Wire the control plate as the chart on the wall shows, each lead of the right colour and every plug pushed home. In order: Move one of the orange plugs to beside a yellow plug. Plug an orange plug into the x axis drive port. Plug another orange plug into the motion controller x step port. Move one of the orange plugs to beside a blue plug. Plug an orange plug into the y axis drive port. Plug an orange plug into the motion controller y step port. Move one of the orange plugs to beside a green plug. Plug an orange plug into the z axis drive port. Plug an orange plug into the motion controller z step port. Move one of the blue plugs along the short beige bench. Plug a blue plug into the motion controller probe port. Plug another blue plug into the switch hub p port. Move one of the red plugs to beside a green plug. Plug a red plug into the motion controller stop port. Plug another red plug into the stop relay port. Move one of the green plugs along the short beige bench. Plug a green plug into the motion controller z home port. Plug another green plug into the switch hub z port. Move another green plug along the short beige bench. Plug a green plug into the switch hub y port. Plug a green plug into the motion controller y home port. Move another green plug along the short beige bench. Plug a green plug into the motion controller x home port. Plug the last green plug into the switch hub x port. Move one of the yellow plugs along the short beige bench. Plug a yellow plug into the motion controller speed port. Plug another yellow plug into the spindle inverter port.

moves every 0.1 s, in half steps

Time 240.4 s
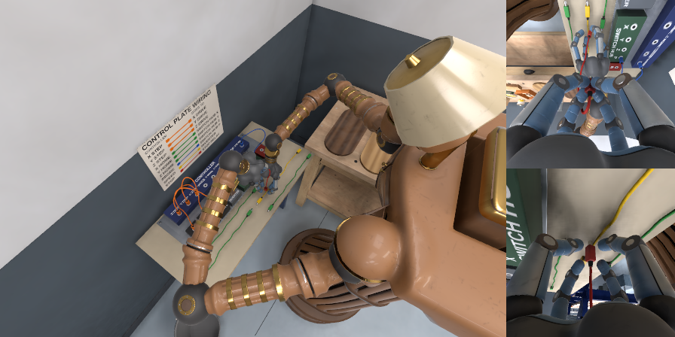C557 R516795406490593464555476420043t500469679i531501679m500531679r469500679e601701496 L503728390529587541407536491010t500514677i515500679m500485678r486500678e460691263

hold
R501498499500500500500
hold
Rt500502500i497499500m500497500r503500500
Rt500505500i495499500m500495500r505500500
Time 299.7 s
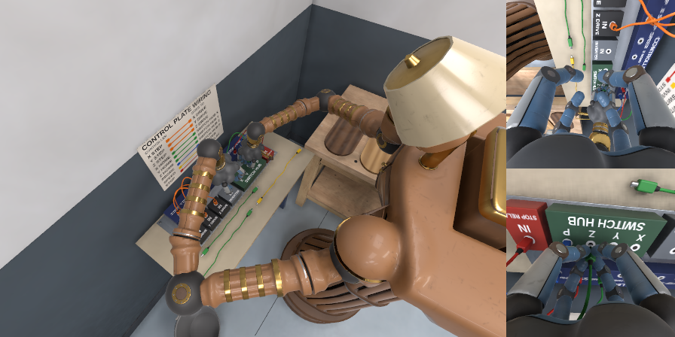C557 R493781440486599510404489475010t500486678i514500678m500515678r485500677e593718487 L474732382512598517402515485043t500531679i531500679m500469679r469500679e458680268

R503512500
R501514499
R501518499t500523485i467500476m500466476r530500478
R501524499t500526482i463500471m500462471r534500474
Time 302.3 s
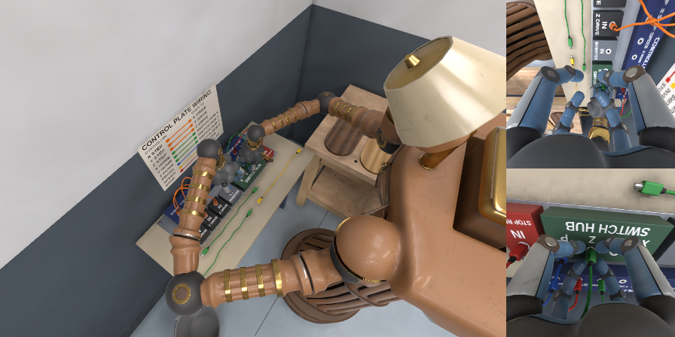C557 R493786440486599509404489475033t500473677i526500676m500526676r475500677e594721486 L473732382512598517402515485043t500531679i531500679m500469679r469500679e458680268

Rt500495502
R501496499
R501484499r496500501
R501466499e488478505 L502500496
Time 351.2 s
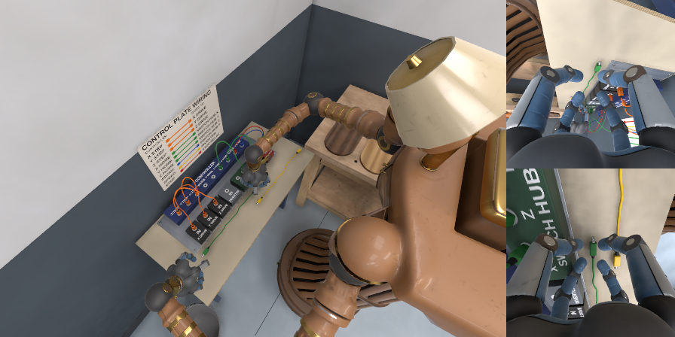C557 R501792408501600500505500400044t500468679i532500679m500531678r481497674e576716480 L440772302517587547412535467043t500531679i532500679m500469679r469500679e509720204

R500542494r488502504
R504546499r483505507
R506548500r479505509
R507548499r475506511
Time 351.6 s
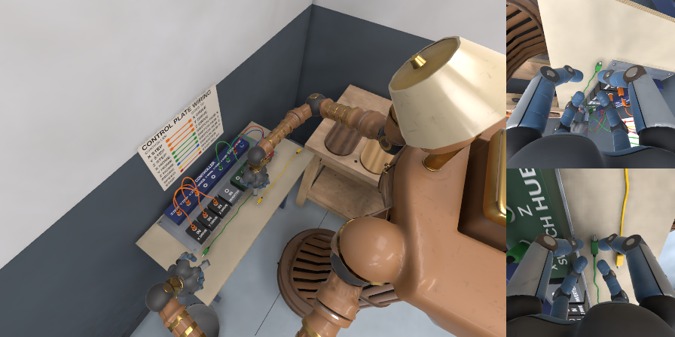C557 R500793407495600500504500400043t500469679i532500679m500531678r484495671e578718480 L440772302517587547412535467043t500531679i532500679m500469679r469500679e508720204

Rr472507512
Rr469508513
Rr466509513
R507544502t500497500i503500500m500503501r460509513
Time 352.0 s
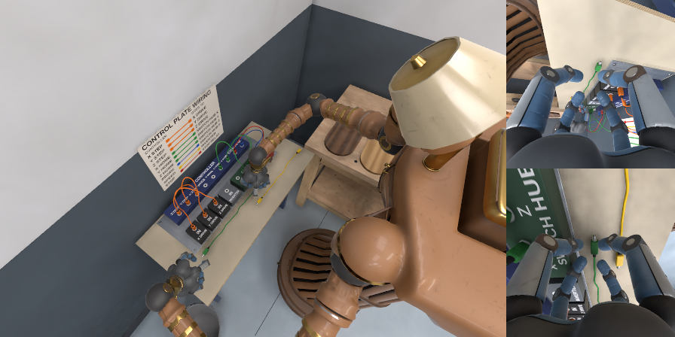C557 R501793407494600500504500400043t500469679i532500679m500531678r482495673e579718480 L440772302517587547412535467043t500531679i532500679m500469679r469500679e508720204

R506536500r457510512
R506524500r455511512e470496485
R503504497499498482500i501500500m500501500r454512511
R503484497r454513510
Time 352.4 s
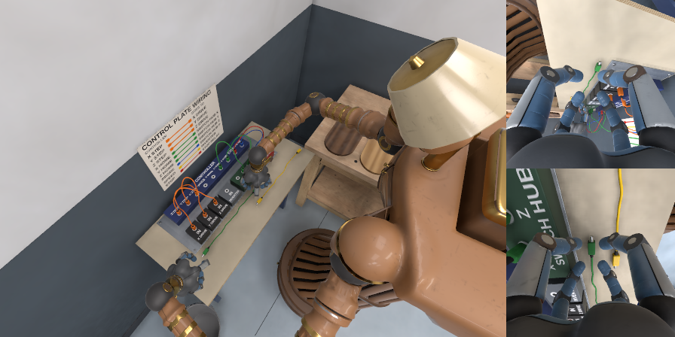C557 R502792407498600500505500400049t500466679i534500679m500534679r461508681e578717481 L440773302517587547412535467043t500531679i532500679m500469679r469500679e508720204

R512480510499496487500r463505506
R524482524500494492500r474498503
R526490525500494494500r485494501
R520496519r497491500
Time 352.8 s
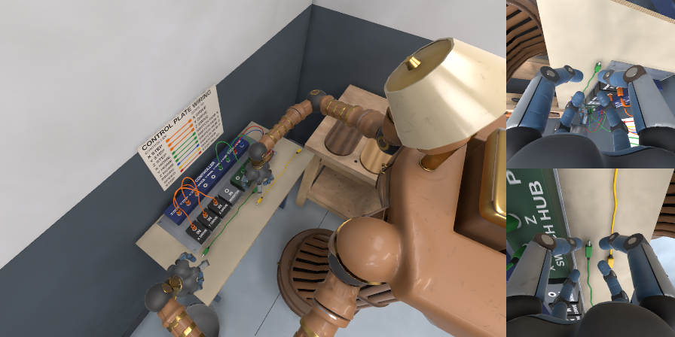C557 R506789410502600499510499401049t500466679i534500679m500534679r437513685e580715483 L440772302517587547412535467043t500531679i532500679m500469679r469500679e509720203

R512500510r506489499
Rr512490498
Rr515492497
Rr515494497
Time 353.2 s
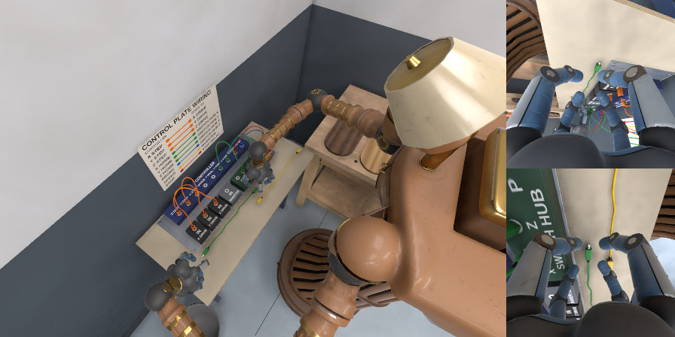C557 R507789411503600500509499400049t500466679i534500679m500534679r451502682e581714483 L440772302517587547412535467043t500531679i532500679m500469679r469500679e509720204

Rr515497497
R501492499r512499497
R499484499r508500498
R496478496
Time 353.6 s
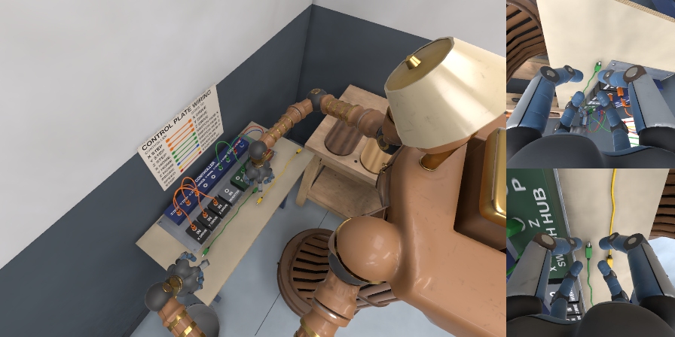C557 R507787410503600500509499400049t500466679i534500679m500534679r464500679e580714483 L440772302517587547412535467043t500531679i532500679m500469679r469500679e509720203

R495476494
R495478494
R497484497
R501492499
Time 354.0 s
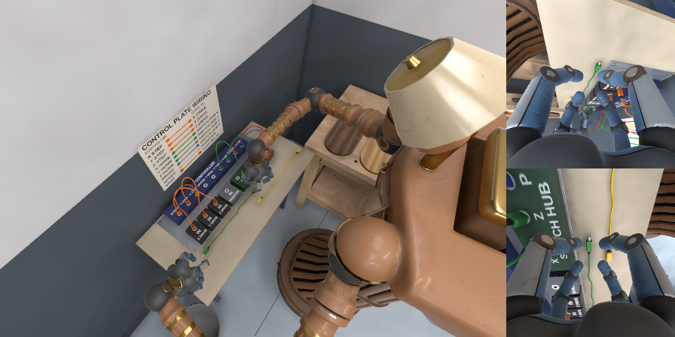C557 R505783409503600500509499400049t500466679i534500679m500534679r465500679e578712483 L440772302517587547412535467043t500531679i532500679m500469679r469500679e509720203

hold
hold
hold
R503512492501498504500
R504524483505498509500
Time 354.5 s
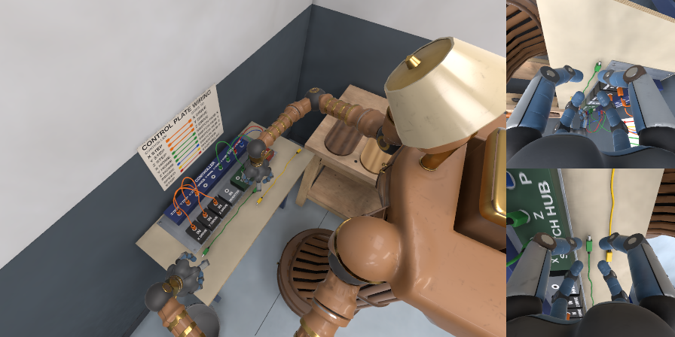C557 R505784408502600500510500400049t500466679i534500679m500534679r465500679e578712482 L440772302517587547412535467043t500531679i532500679m500469679r469500679e509720203

R504534480505498509500
R504538483504498507500e495514491
R502538490503500506500
R500534497
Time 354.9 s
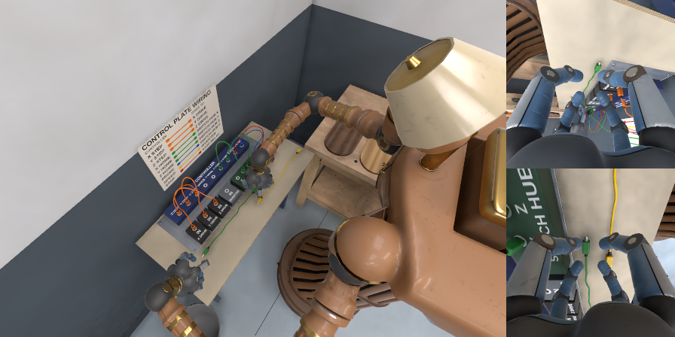C557 R505792405496600504510504401049t500466679i534500679m500534679r465500679e577716481 L440772302517587547412535467043t500531679i532500679m500469679r469500679e509720203

R500534500
R501530501
R503522500
R503514500
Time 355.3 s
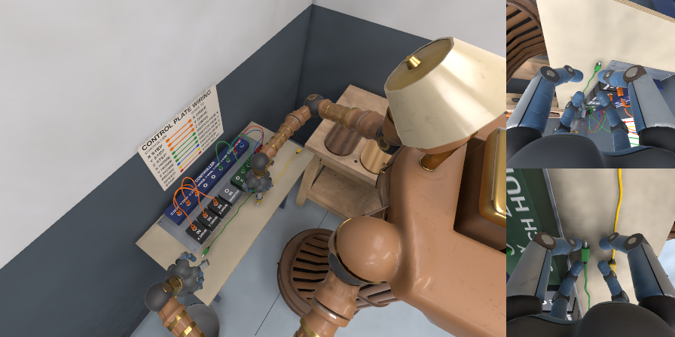C557 R505798405496600503510504401049t500466679i534500679m500534679r465500679e578719479 L440772302517587547412535467043t500531679i532500679m500469679r469500679e509720203

hold
hold
hold
Rt500503500i498500500m500498500r503499500
Rt500505500i495500500m500495500r505499500
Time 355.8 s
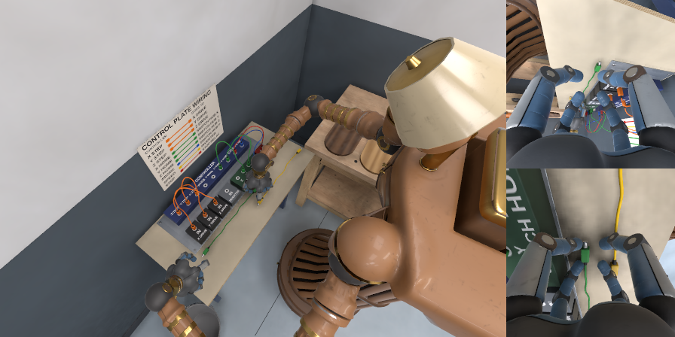C557 R505799405496600503510504401047t500467679i533500679m500533679r467500679e578719479 L440772302517587547412535467043t500531679i532500679m500469679r469500679e509720203

Rt500505500
Rt500505500i495500500m500495500r505500500
Rt500505500i495500500m500495500r505500500
Rt500505500i495500500m500495500r505500500
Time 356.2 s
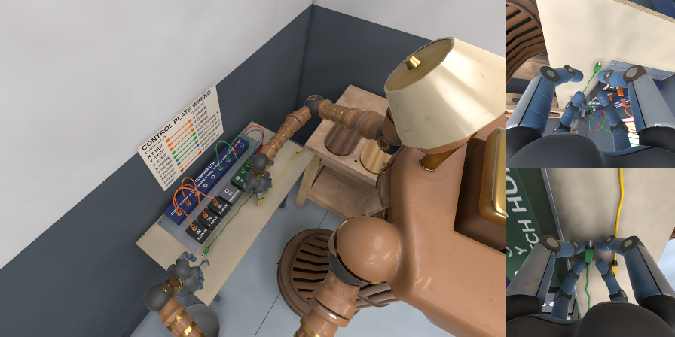C557 R505799405496600503510504401034t500474679i527500679m500527679r472500679e578719479 L440772302517587547412535467043t500531679i532500679m500469679r469500679e509720203

Rt500505500i495500500m500495500r506500500
Rt500505500i495500500m500495500r506500500
Rt500505500i495500500m500495500r506500500
Rt500501500i500500499m500495500r501500499
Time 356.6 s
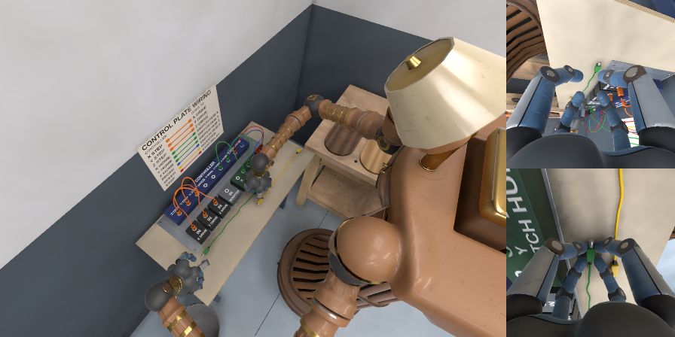C557 R505799405496600504510504401026t500478680i524500679m500523679r476500680e578719479 L440772302517587547412535467043t500531679i532500679m500469679r469500679e509720203

R501498499t500508496i489500495m500490495r512500494
R503488500t500520488i472500483m500474483r529500482
R503472500t500529480i459499471m499461470r541501470
R507450499500498500500t500529479i460495469m496461469r540504468
